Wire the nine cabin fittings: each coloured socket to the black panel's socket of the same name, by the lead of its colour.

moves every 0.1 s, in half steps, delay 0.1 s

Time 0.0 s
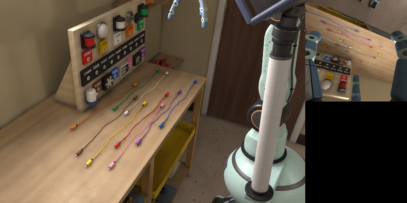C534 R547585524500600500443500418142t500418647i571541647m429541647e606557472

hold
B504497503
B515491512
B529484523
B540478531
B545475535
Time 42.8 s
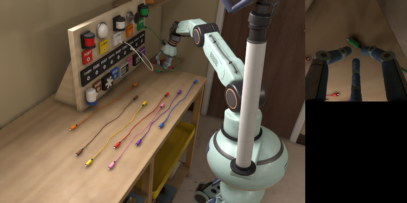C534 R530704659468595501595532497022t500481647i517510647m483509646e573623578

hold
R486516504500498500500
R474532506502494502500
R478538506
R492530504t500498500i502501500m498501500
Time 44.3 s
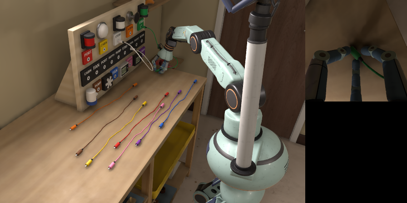C534 R524713661467594501594533499025t500479647i517510646m482510646e570632580

Rm503498501
Rt500501500i496498500m504498500
Rt500505498i496498498m504498498
Rt500507498i494497497m505498497
Rt500506498
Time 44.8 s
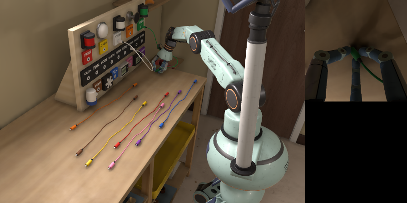C534 R524713660467594501594533499017t500480646i513507646m487507645e570632580

Ri497498498
hold
hold
R504502500
R502498500
R500494500
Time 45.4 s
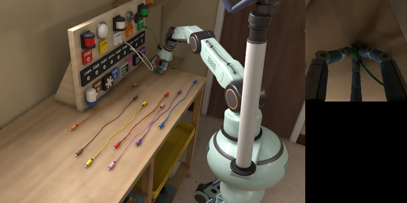C534 R524713660466594501594534499015t500481646i512507645m488507644e570632580

R498486500t500506498i495496497m504497498
R498464498500500500500t500506498i494495497m506496498
R504444494498500504500t500506497i492494496m507496496
R520430478496502520500t500507497i491494496m508496496
R537426458494504534500t500508497i490494495m509496495
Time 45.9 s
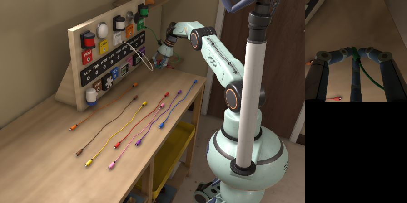C534 R524704659464593500593536499012t500484645i511506645m489506644e571627579

R551436441495510544500i489493494m510496495
R557450427499514548500t500509496i488493493m511495494
R559458413503518550500t500510495i488492492m512495493
R557458401505522552500i487492492m513495493
R537458388509528554500t500511494i486491491m514494492
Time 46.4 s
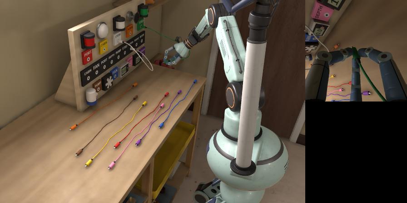C534 R537688640429570508569572490010t500484645i511506645m490505644e584596567

R512458380511532554500t500512494i485491490
R475460386515532550500i483490489m515493491
R441462399517532544500t500513493m516493490
R417470441514528534500t500514493i482489488m517493490
R392484497508516518500t500516492i480489487m517490489
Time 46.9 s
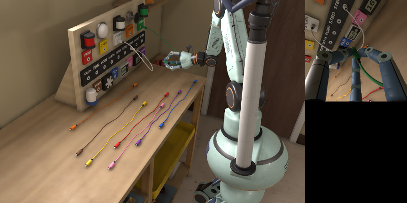C534 R531676612413530538528595488009t500485645i511506645m491505643e585579552

R378496536504506508500t500516491i479488486m518490488
R379500552t500517491i478488485m519489487
R387500555t500518490i478487484m520489486
R395498549i477487483m521488485
R409500541t500519489i476486482m522488484
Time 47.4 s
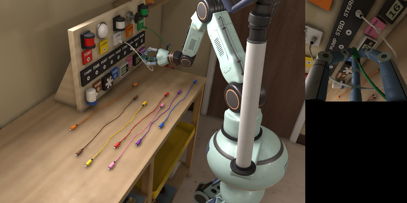C534 R500675623413524543522597490009t500486645i510506644m490505643e570585552

R430504529t500520488m523488483
R456504517t500521488i475485481m524487483
R482502508t500521487i474485479m524487481
Rt500522487i473484479m525486481
Rt500523486i472484478m526486480
